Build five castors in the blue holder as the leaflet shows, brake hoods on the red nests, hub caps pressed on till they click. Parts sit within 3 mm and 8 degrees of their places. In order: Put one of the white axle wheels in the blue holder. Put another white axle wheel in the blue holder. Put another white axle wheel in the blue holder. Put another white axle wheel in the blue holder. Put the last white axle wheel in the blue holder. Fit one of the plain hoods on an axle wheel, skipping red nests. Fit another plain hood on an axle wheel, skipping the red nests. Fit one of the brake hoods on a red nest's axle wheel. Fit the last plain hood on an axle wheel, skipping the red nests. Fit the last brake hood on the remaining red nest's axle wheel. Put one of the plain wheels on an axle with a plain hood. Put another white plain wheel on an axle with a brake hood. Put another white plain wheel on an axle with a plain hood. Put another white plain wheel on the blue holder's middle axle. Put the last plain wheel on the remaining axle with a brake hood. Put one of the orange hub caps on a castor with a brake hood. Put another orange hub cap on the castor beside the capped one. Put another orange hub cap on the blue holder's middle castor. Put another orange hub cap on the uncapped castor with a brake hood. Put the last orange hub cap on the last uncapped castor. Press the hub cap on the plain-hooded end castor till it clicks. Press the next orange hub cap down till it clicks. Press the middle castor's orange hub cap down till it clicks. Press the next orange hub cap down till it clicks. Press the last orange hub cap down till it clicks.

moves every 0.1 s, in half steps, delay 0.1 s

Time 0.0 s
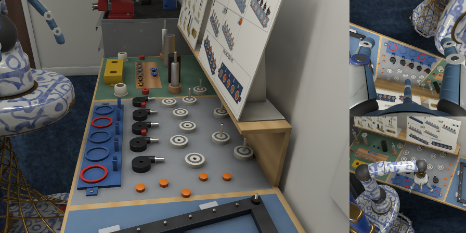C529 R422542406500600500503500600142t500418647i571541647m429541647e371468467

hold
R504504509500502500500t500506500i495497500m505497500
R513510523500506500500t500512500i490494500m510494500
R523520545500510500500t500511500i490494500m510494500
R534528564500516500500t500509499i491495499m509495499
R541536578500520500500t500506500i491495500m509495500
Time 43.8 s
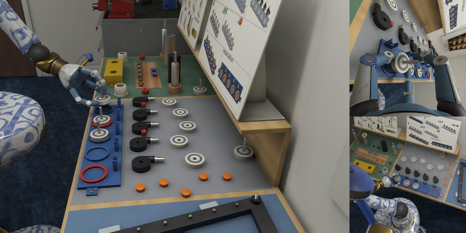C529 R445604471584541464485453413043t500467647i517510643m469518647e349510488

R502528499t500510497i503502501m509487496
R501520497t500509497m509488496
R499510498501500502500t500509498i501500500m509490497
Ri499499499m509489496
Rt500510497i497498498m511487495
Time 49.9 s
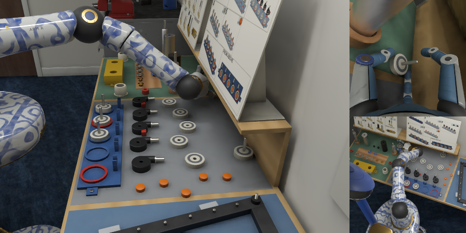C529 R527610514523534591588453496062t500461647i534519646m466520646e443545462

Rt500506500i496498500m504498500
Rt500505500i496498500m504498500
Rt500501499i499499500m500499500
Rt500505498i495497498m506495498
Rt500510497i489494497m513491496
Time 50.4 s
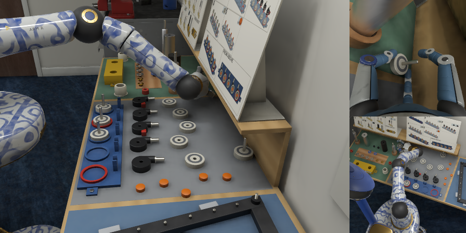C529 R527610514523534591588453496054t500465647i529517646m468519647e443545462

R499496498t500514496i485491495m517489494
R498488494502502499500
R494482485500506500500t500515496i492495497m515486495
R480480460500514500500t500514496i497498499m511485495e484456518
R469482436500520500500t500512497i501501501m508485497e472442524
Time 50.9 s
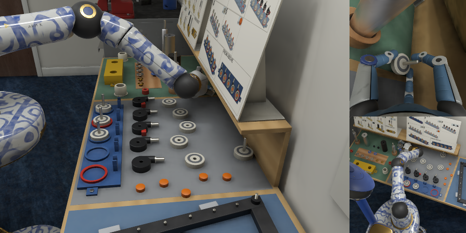C529 R525607510528534590588453491038t500468646i514508641m474522646e441540464

R461482420500524500500t500509497i505503502m505486497e474440518
R455484409500524500500t500507498i507504503m502488498e477442509
R448486405500518500500t500505499i508505503m501490499e484450498
R443486406500512500500t500505499i506504502m502492499e492460491
R442484411t500507498i501501500m506490498e499468484
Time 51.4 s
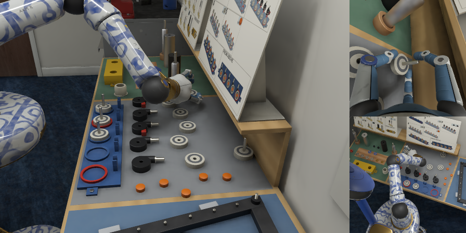C529 R513602486545534583584453474047t500467647i522513645m469519647e436525466

R439484413t500509498i497498499m510489497e504476478
R434484414501496502500t500511497i495497498m512489496e508480476
R431484416501492502500i495497498m513489495e513486472
R429482417500490500500t500510497i498499499m511489496e517480457
R429484417500488500500t500508498i501501501m508489497e521464430
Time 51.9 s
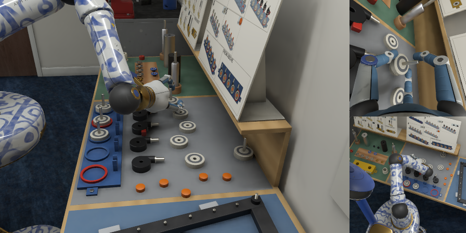C529 R496598463542534584585453476043t500467647i518510643m470519646e438519459

R431482416501488502500t500507498i504502502m506490498e520452409
R432482413501490502500t500506498i505503502m504491498e516450395
R434484414t500505498i505502501m504492498e508452391
R433486412t500505499m504493499e501456388
R432492413t500508498i499499499m508492497e496464387
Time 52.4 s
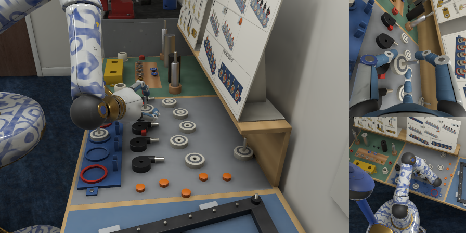C529 R478594441538534586586453480048t500467647i523513645m468518647e441507432

R429500413498500501500t500511497i493497498m513489496e495476392
R428510416498502501500t500514496i490495497m517487494e494490398
R426516420501504502500t500513496i493496497m515487494e499506406
R431520426501506502500t500511496i498499499m511487495e498514415
R436522434498506501500t500508498i504502502m507488497e493512418
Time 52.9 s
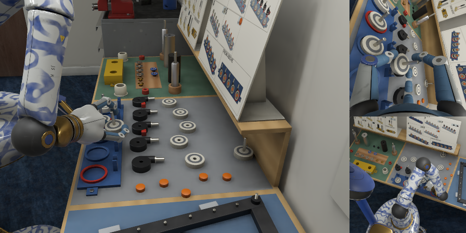C529 R460597420542534584585453476040t500468647i515509642m472520646e441505406

R450520452498506501500t500506498i507504503m504490498
R466514468t500505499i508504503m502491499
R484508484t500505499i506503502m502493499
Ri503501500m505493498
Rt500508498i498499499m509491497
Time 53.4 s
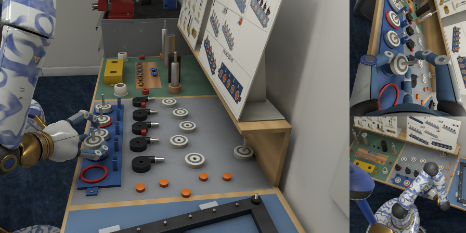C529 R452600412544534583584453474049t500467647i524513645m469519647e440508397

Rt500510497i495497498m511490496
R500500500t500511497i494497498m512489496
R502510503497500499500
R503522508493500500500t500510497i499499499m510489496
R504528509493500500500t500508498i502501501m508490497
R502526506496502501500t500507498i504502501m506491497
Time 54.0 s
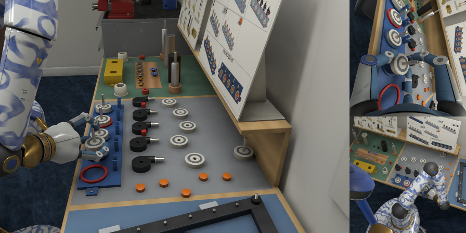C529 R453603413544537582585452476043t500467647i518510643m470519647e442510398

R501522502t500506498i504503502m505491498
R500518500498500501500i503502501m505492498
R500510500t500508498i500500501m507490497
Rt500510497i496498498m511489496
Rt500511497i494496498m513487495
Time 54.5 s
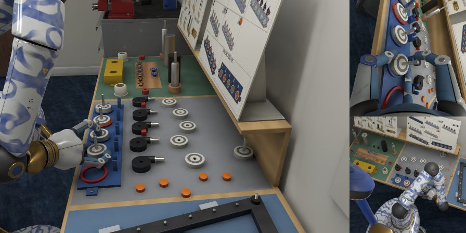C529 R453607414544538581585452476047t500467647i522513645m469519647e443512397

Ri495497498m512487495
Rt500508498i498499499m509491497
Rt500502499i502501500m503497499
Rt500499500i503502501m499500500
Rt500498500i504502501m498500500
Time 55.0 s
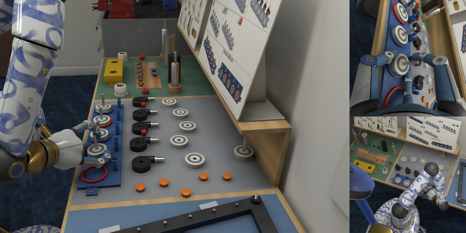C529 R453607414544538581585452476044t500468646i518510643m470521646e443512397

Rt500497500i504502501m498500500
Rt500497500i504502501m497500500
Rt500493500i508505501m494502500
Rt500491500i511507502m494502500
Rt500490501i511507502m496501500
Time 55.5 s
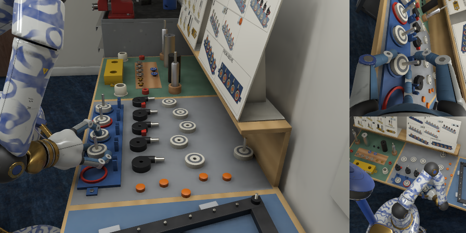C529 R453607414544538581585452476054t500465646i525514644m465522646e443512397

Rt500490501m499499500
Ri505502501m502498500
Rt500498500m502498500
R500496500t500503500i497498500m504497500
R500482500t500508499i491495498m509494498
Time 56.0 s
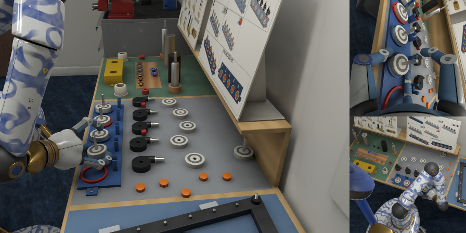C529 R453607413544538581585452476068t500456647i535520646m464521647e443512397

R500466500t500513497i485492496m514492496
R501454502t500499500i504503500m498501500
R504452502500502500500t500495501i508505502e479460522
R521456510502510499500
R543462517503516498500
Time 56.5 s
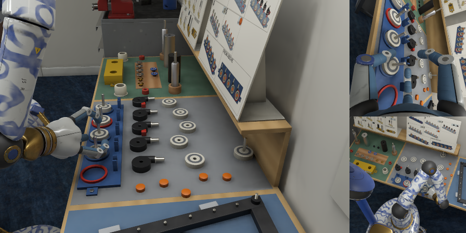C529 R455597414547538580584452474063t500460646i534520646m466520646e438502402

R570470521503520498500i502501500
R591478516503522498500
R601492506503516498500
R605506494502510499500e520520518
R606518486501508497500e528534513
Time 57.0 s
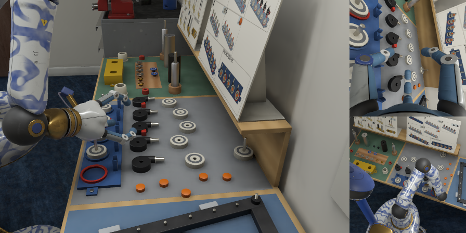C529 R475592417557536574579452462066t500459646i536520646m465520646e437499409

R605524484501510497500e529540504
R605526484502514499500e529540500
R605528487502518499500e527538501
R604528490502524496500e525538505
R603528491502530496500e521536510
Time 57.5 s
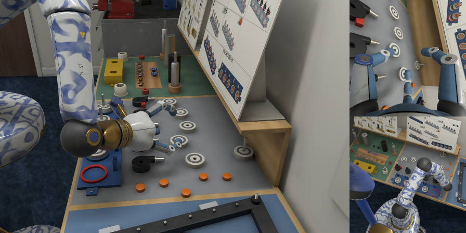C529 R504599414565534568574452453066t500459646i536521646m465520646e444510410

R603526491503530498500e520534511
R601522489503528498500e520536508
R596516488502522499500e519536507
R590512487502516499500
R567506488499510498500
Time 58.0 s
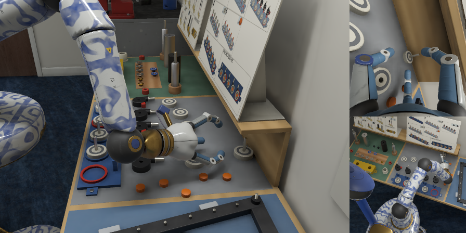C529 R531604412578531554562453437066t500459646i536521646m465520646e449519411

R544502490
R521500495
hold
hold
hold
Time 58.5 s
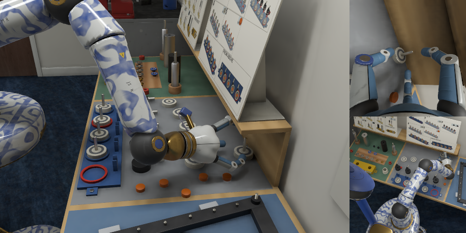C529 R539604410580531551560452435066t500459646i536521646m465520646e450522411

R511506505
R522512511
R528518517
R530520519
R527518515
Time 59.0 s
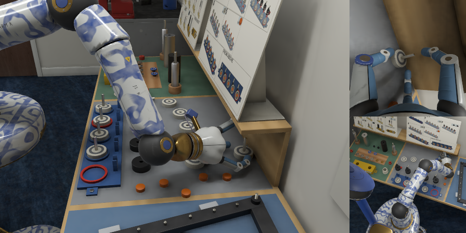C529 R544608414580531552560452436066t500459646i536521646m465520646e452526412

R522514514
R513506508
hold
hold
hold
Rt500503500i498499500m502499500
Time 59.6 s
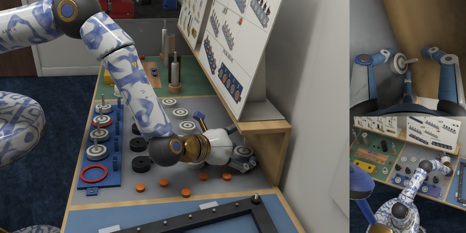C529 R548610415580531551560452435065t500459646i535520646m465520646e453529412

Rt500505500i496498500m504498500
hold
Rt500505500i496498500m504498500
Rt500505500i496498500m504498500
Rt500499500i496497500m499500500
Rt500502499i498499499m502498499
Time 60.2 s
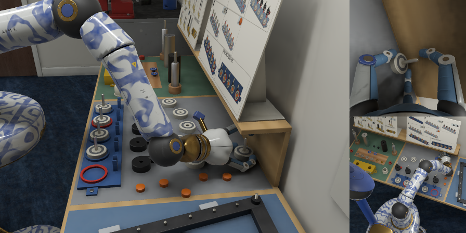C529 R548610415580531551560452435055t500464647i529517646m468519647e453529412

Rt500507498i493496498m509494498
Rt500514496i487493495m515491495
Rt500514496i486492495m517489494
R497498499t500515496i489493496m515487494
R492490498i494497498m513484495
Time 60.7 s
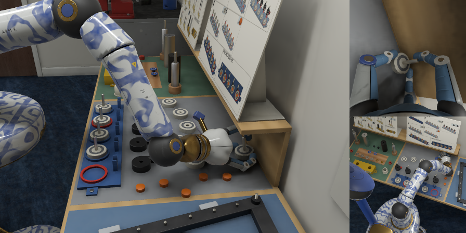C529 R547609415580531551560452435041t500467646i516509642m474521645e453529412

R481480496500498500500i499499500m511483495
R454476493500494500500t500513496i502502501m509483495
R429478488500490500500t500511497i504503502m507483496e486462497
R409480484500488500500t500510497i505503502m505483497
R398480482501486502500t500509497m505484497
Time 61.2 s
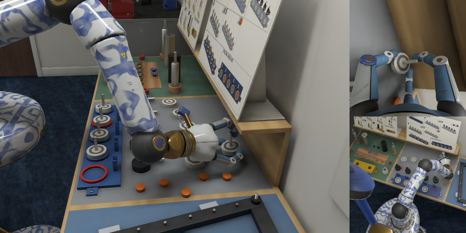C529 R533604413577531555563452439043t500466647i518511643m472519646e449520412

R394482480501486502500i501500500m506487497
R392482479502488499500t500511497i498498499m509487496e482468481
R394484480502490499500t500515496i495496498m513485495e483470485
R393484478i494496498m514484494
R391486475501498502500
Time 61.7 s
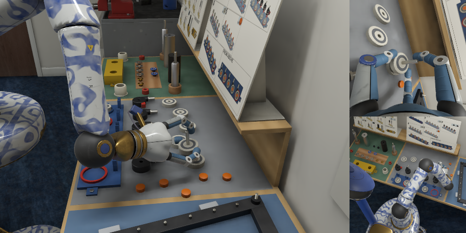C529 R505599407573531561567452444042t500466647i516509642m470518647e444510407

R393486474501502502500t500513496i500501500m512484494
R392486472500498500500t500511497i504503502m510486496e484484472
R393488471500494500500t500509497i507505502m508488496e488494467
R393490471501490502500t500508498i506504502m507489497e487500460
R394494473503490501500i502501500m508490497e479498444
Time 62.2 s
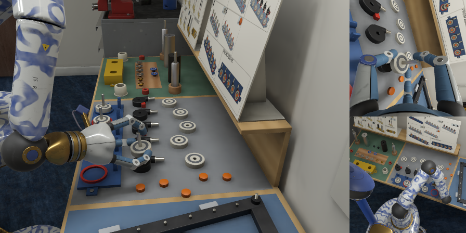C529 R476596399572531562568452444046t500466647i521513644m470518647e439505399

R399504472502492499500t500512497i497497499m511488496e472500427
R409512472t500515496i492495497m515485494e467504419
R432514481t500515495i492495497m515485493e475506438
R455514487t500513496i496498498m514485494
R478510493t500511496i503502501m511486495
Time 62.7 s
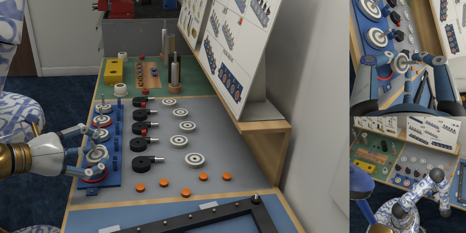C529 R456598393571530564569452446041t500467647i515508642m470519646e433507382

Rt500509497i507505503m508487496
Rt500508498i508505503m507488497
Ri502501501m508489497
R500502500499500503500t500512496i495497498m513487495
R501512502495500506500t500514496i492495497m515485494
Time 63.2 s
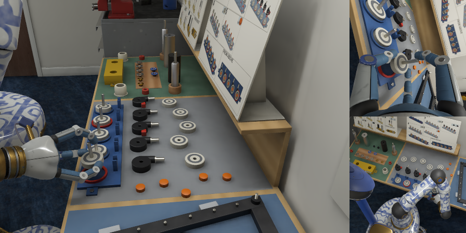C529 R455599393570531564570453447046t500466647i520512644m470518647e433507382

R501522502488500511500
R501528502489500512500t500513496i498499499m513485494
R501530502492500510500t500511497i503502501m510486495
R501526502495500506500t500509497i506504502m508487496
R500520500t500508498i506504503m507488497
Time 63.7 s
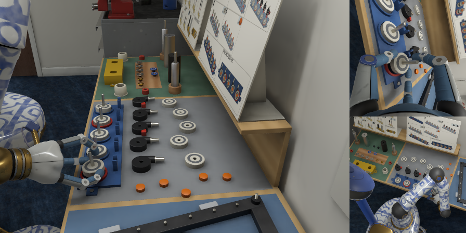C529 R456606393567541562574454450044t500467647i518511643m470519646e435508384

Rt500509498i502501501m508489497
Rt500512496i497498498m512487495
R500500500i494496497
Ri496497498
R500500500t500509498i498499500m509491497
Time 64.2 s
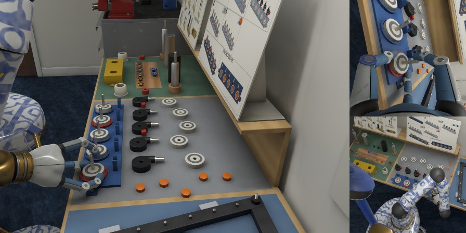C529 R455608393567542562574455450043t500466646i517510643m470518646e436509384

Rt500503499i501501500m503496499
Rt500499500i502502501m499500500
Rt500498500i503502501m498500500
Rt500497500i504502501m498500500
Rt500497500i504502500m498500500
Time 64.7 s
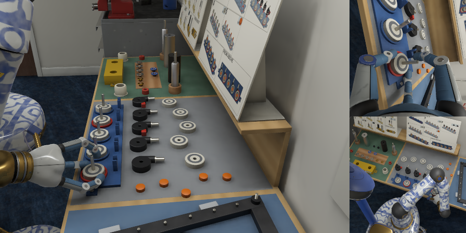C529 R455608393567542562574455450048t500465646i520512644m468520647e436509384

Rt500493500i508504501m495501500
Rt500491501i512507502m494502500
Rt500491501i511506503m494502500
Rt500494500i508505502m495501500
Rt500500499i505503501m496500500
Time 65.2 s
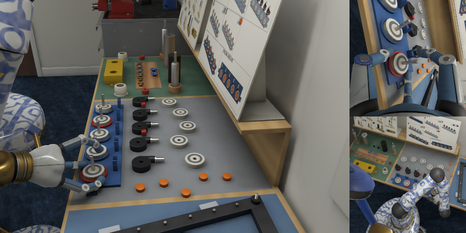C529 R455608393567542561574455450068t500456647i532519646m462523647e436509384

Rt500502500m500499500
R500496500t500501500i501500500
R500482500t500505500i493496499m508496499
R500464500t500510498i487492497m515492497
R500448500496494501500t500514497i484491495m518490495
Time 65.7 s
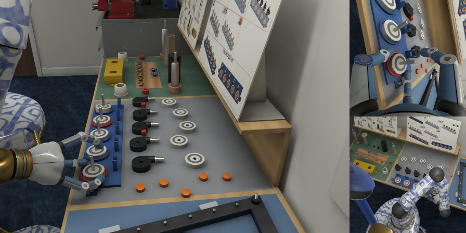C529 R455604393567542561574455450057t500461646i529517646m467519646e434505386

R503442501487488502500t500498501i506504501m497502501
R504452502475476505500
R505466504464464507500t500491502m489506503e473442571
R511476505460460508500e476452575
R516478506460460508500
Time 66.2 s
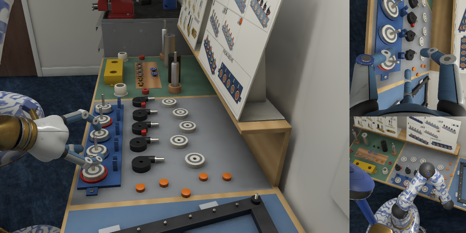C529 R456593394547563562585449487065t500459647i535520647m465520647e426489401

R519480507458460509500i501500500
R524482508458460509500
R533486509458460509500
R538492510457460508500
R544500511457460508500
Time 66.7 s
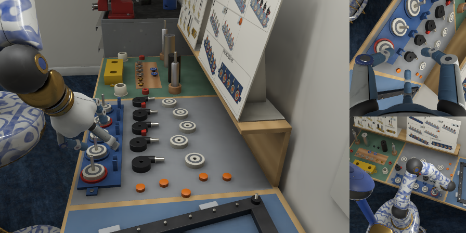C529 R462590396523585548585459533066t500459647i535520647m465520647e419482418

R548508513458460509500
R552524516458462509500
R557538520457462508500
R556550522460462508500
R552556523461462507500
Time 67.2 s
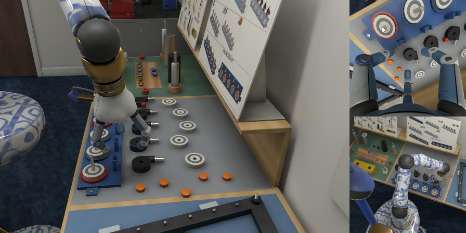C529 R477600400502599513565488575066t500459647i535520647m465520647e425489434

R540548519469470504500
R526534514478480503500
R512518507
R504508502
hold
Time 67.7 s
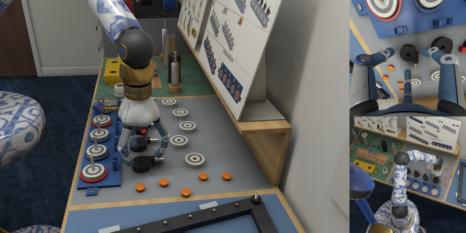C529 R482606402500600500555500584066t500459647i535520647m465520647e430496443

R500500500500500500500
R498502501t500503500i498499500m503499500
R498510501t500505500i496498500m504498500
R498518501t500505500m504498500
R500524500500502500500t500504499i495497499m505497499
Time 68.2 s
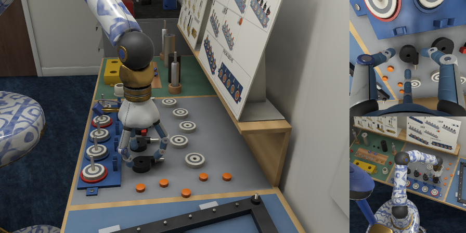C529 R481608402500600500555500584059t500463647i533519647m468519647e431497443

R498528501t500501500i499499500m502499500
R498526501i499499500
R498520501
R500510500
R500504500
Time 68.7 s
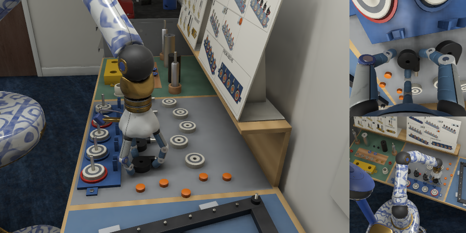C529 R481614403500600500556500583055t500464647i531517646m469518647e433500443

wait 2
Rt500503500i498499500m502498500
Rt500505500i496498500m504497500
Rt500505500
Rt500505500i496498500m504498500
Rt500505500i496498500m504498500
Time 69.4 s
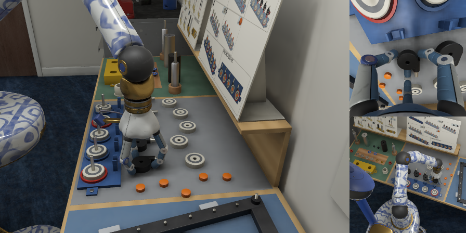C529 R481614403500600500556500583047t500469647i527516646m473515647e433500443

Rt500505500i496498500m504498500
Rt500503499i497498499m504498499
Rt500509496i489493495m512493495
Rt500515494i482489492m519489491
Rt500517493i480488490m521488490
R500496500t500516494i480489491
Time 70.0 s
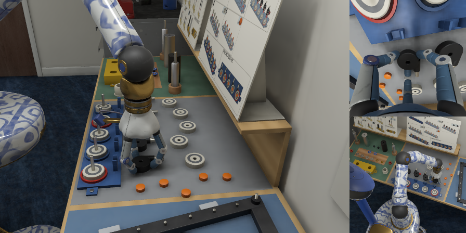C529 R481614403500600500556500583040t500472646i525514646m476514646e433500443

R498482501m519488491
R492462503
R476440511
R458426516500498500500
R435430525500494500500
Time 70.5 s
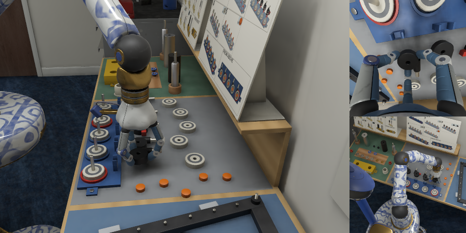C529 R478604404500600500555500583040t500473646i525514646m476514646e424492445

R421444529500492500500
R413466532498492501500
R415488531499492503500e422456492
R435502525e447470490
R455506516
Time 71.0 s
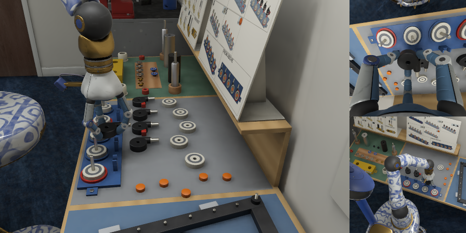C529 R456595412501600500549500587040t500473646i525514646m476514646e404478443

R480506509
hold
hold
hold
R497504499500502500500
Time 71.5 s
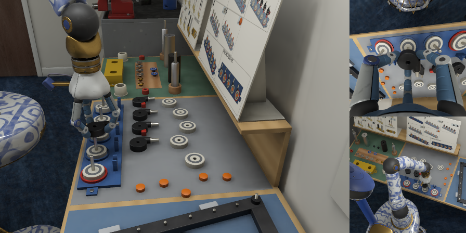C529 R453596413500600500549500587040t500473646i525514646m476514646e402478444

R494510499500504500500
R496514501500504500500
R496514501500504500500
R497520499i479490491m518487491
R500528500
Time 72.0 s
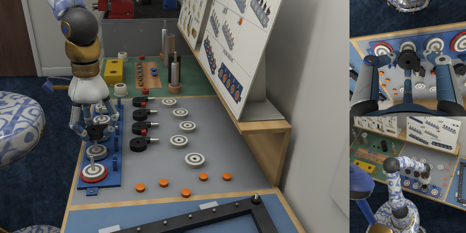C529 R452599413500600500552500585040t500473646i525514646m476514646e405479444

R500534500
R500538500
R500534500
R500524500
hold
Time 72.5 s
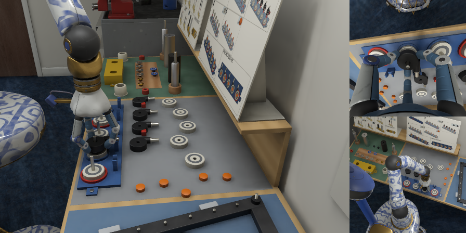C529 R452608413500600500552501585040t500473646i524514646m475514646e412483445

R499502498
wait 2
Rt500508497i490494496m510494496
Rt500499500i499500500m501500500
Ri501500500m499500500
Rt500498500i501501500m499500500
Rt500498500i501501500m499500500
